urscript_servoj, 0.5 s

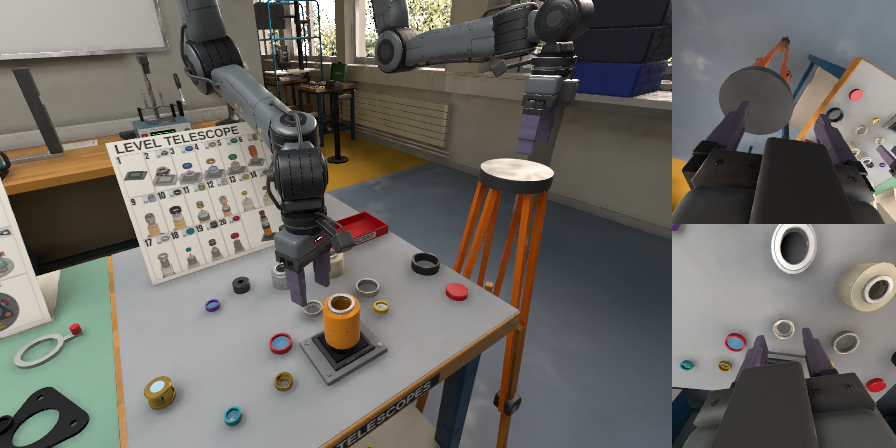R joints -15 -11 8 91 28 -72 137, 300 -265 897, -1 0 -100, -9 100 0, 51. L joints 10 -1 -8 92 0 -102 8, 487 184 1078, 0 0 -100, 0 -100 0, 94. Torso joints 725. Base. Camera 653 -564 1272, -61 63 -48, 74 68 -4
servoj([-0.2698, -0.1890, 0.1375, 1.5844, 0.4947, -1.2598, 2.3909]) # right
rq_move(117) # right
servoj([0.1805, -0.0258, -0.1332, 1.6041, -0.0073, -1.7864, 0.1429]) # left
rq_move(0) # left
set_torso([0.725])
set_base([0.000, 0.000, 0.0000])

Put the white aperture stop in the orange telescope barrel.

servoj([-0.2591, -0.1911, 0.1583, 1.5357, 0.4318, -1.2218, 2.4174]) # right
servoj([0.1799, -0.0260, -0.1333, 1.6031, -0.0073, -1.7849, 0.1429]) # left
set_base([0.000, 0.000, -0.0001])
